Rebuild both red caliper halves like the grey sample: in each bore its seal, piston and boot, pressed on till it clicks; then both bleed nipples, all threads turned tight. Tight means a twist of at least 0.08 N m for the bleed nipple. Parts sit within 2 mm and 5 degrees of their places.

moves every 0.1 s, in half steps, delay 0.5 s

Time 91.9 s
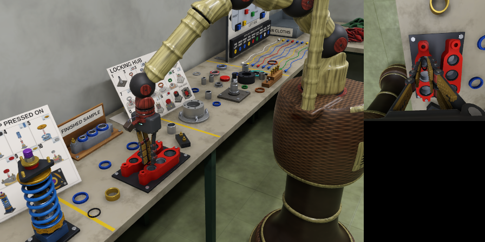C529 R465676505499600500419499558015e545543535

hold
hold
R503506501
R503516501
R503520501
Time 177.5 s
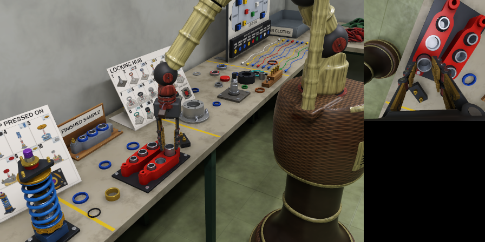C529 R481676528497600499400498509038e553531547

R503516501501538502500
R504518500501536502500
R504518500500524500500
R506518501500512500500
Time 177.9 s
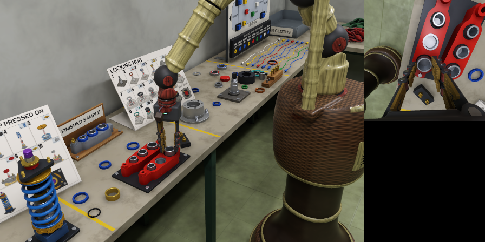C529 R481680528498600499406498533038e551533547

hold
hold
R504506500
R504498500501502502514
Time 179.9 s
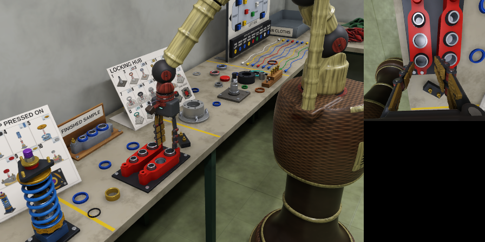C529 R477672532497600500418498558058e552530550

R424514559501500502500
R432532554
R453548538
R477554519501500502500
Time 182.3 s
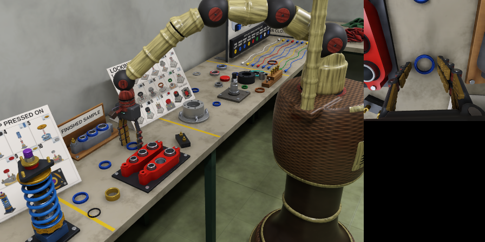C529 R441692559499600500418500558067e529563564

hold
hold
hold
hold
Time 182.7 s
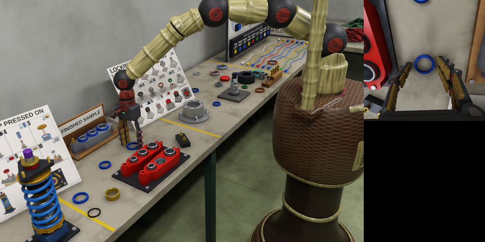C529 R441692559499600500418500558067e529563564

hold
R503496501500500500492
R503490501
R503480501
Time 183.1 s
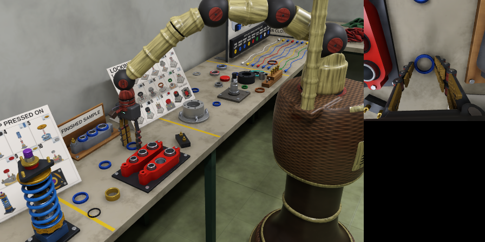C529 R441692559499600500418500558053e529563564

R503462498501500502504
R504444500
R504446500500500500500
hold
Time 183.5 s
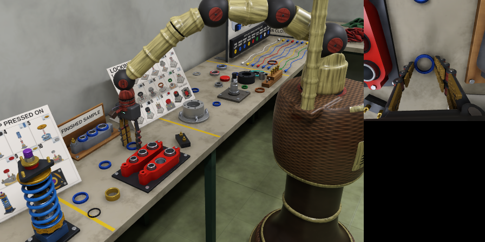C529 R441692559499600500418500558052e529563564

R503494501
hold
hold
hold
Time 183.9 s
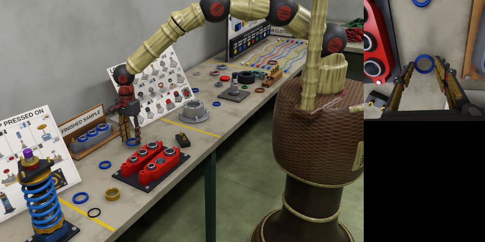C529 R441684559498600500418499558052e532556564

hold
hold
R507468496
R516442488
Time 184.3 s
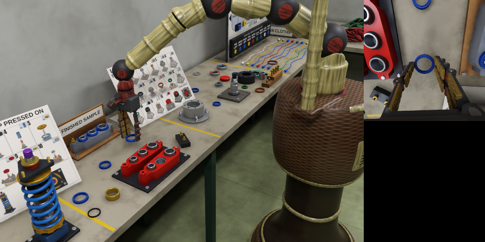C529 R441683559499600500418499558052e531557564

R538432470
R565448453
R576468441
R577492438499500498500
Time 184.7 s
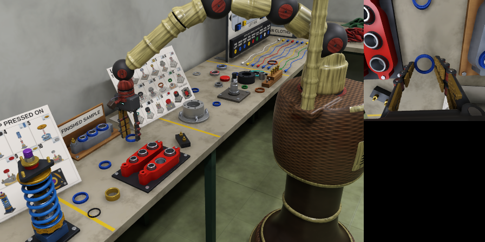C529 R441682559499600500418500558052e532555564

R566512447
R550520462
R530518479
R515512493
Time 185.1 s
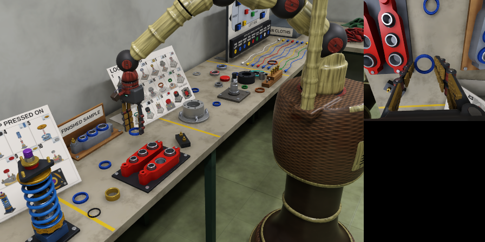C529 R450670551498600500418498558052e541540559

R506504499
hold
hold
hold
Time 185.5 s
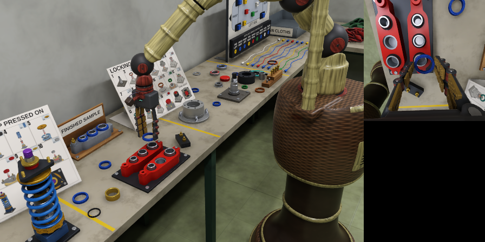C529 R463673541499600500418499558052e544537554

hold
R502506499
R503516501
R504516502
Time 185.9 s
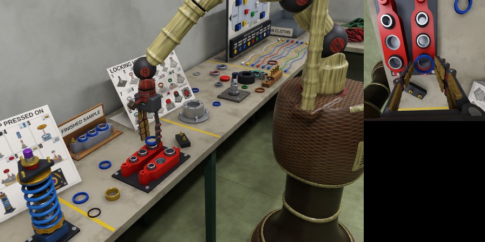C529 R464675541499600499419500558052e544537554

R503510501
R502504499
R502500499
R503498498
R503500498
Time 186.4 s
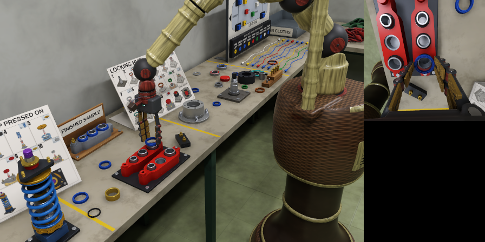C529 R464678541499600499419500558052e543539554

R504500500
R504500500
R504500500
R503502501
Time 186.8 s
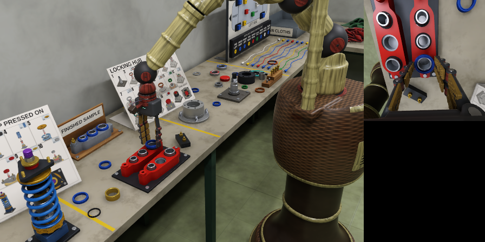C529 R463679541499600499419500558052e543540554

hold
hold
hold
R504496500500500500510
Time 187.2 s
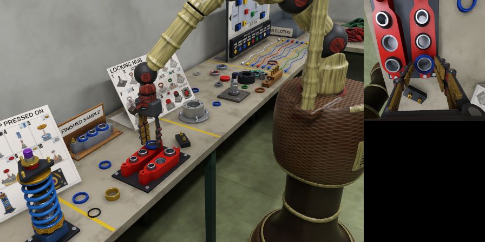C529 R463680541499600499419499558052e543540554

R504496500500500500507
hold
hold
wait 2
R500494500
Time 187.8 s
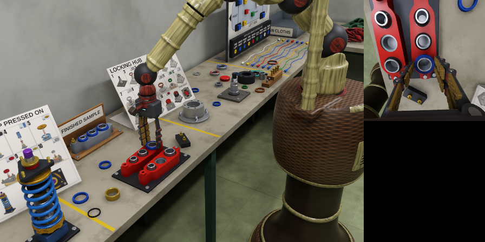C529 R463681541499600499419500558052e542541554

R500486500
R503480501
R504482500
hold
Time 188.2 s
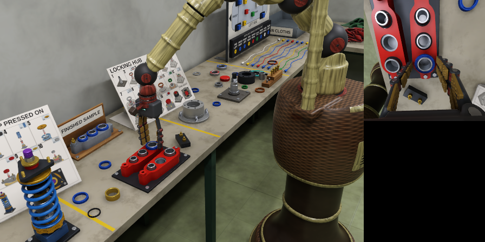C529 R464681541499600499419500558059e542541554

R502494499
R500496500500500500483
hold
hold
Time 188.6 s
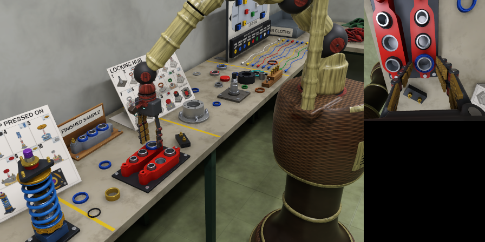C529 R464679541499600499419500558059e543539554

hold
hold
hold
hold
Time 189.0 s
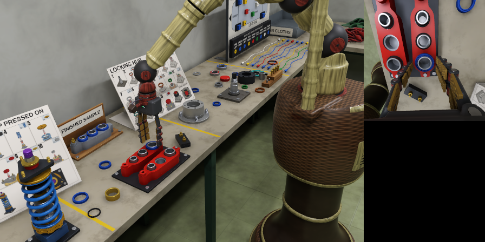C529 R463678541499600499419500558059e543539554

hold
hold
R504500500
R504506500
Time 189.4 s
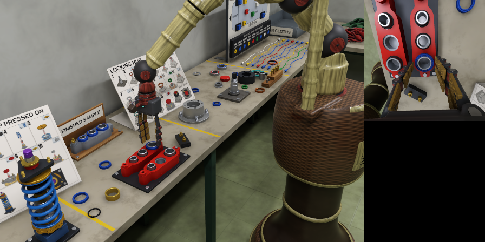C529 R463678541499600499419500558048e543539554

R503510501
R502510499
R503514501
R503522501
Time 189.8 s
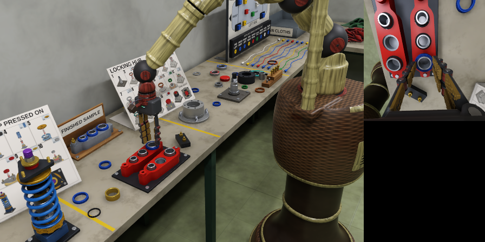C529 R463678541499600499419500558042e543539554

R504528500
R504534500
hold
R504530500500500500503
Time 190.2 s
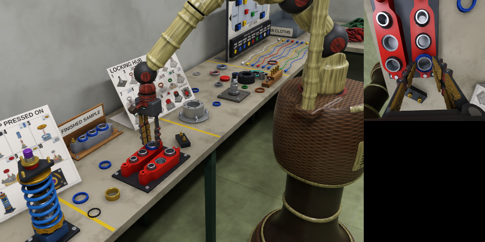C529 R463679541499600499419500558042e542540554

R504510500
R504490500501500502517
R504468500
R506452499
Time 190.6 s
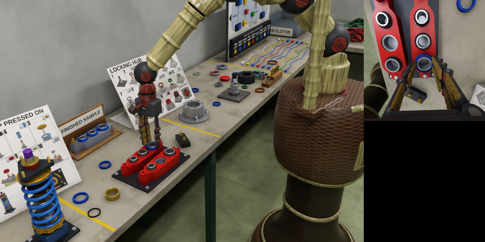C529 R463680541499600499419500558043e541542554

R509458499
hold
R503496501
hold
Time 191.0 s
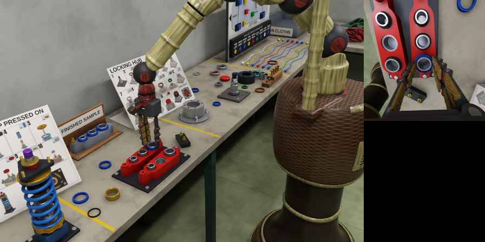C529 R463678541499600500419500558045e543539554

hold
hold
hold
hold
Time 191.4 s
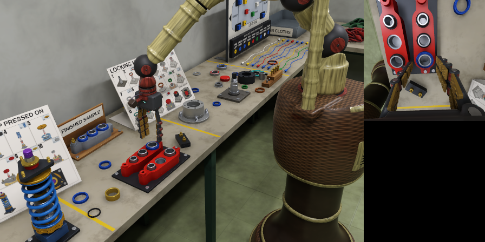C529 R464673541499600500419499558060e545536554

R505468504500500500494
R510438513
R524422535
R544432560
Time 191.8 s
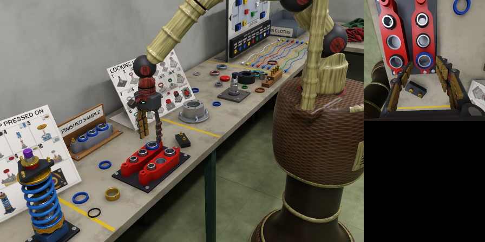C529 R464673541499600500419499558060e545536554

R554456580
R559480588
R561496592
R561498592
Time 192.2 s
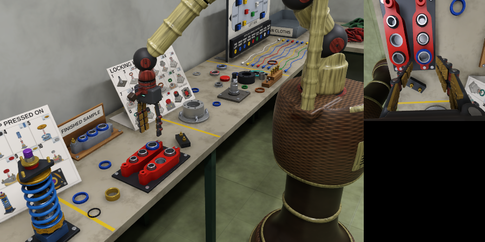C529 R466663544498600500419499558060e550529556

R561496592
R564496592
R564496592
R564498592
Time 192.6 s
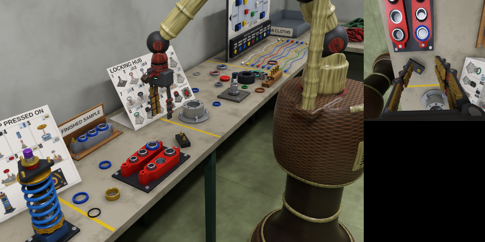C529 R478658563498600499419499558054e559519566

R561498592
R561496592
R561496592
R561498592
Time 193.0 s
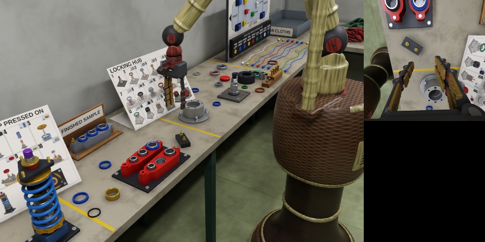C529 R491658583498600499419499558054e567514576

R561498592
R562496593
R562496593
R561498592
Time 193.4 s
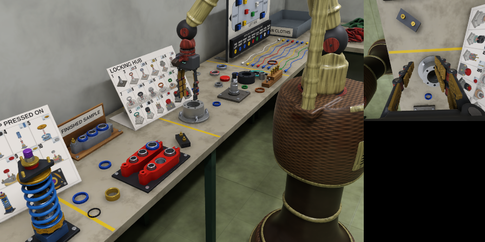C529 R504658603498600499419499558054e574511585

R561498592
R561500592
R559516588
R554538580
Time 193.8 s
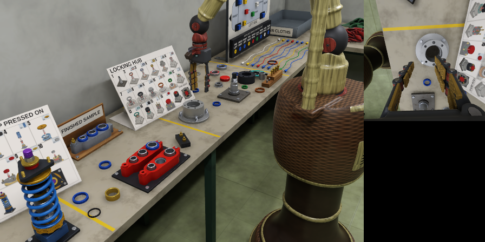C529 R517658624498600499419499558054e581509594

R537568557
R520588532500500500500
R508588514
R504572502
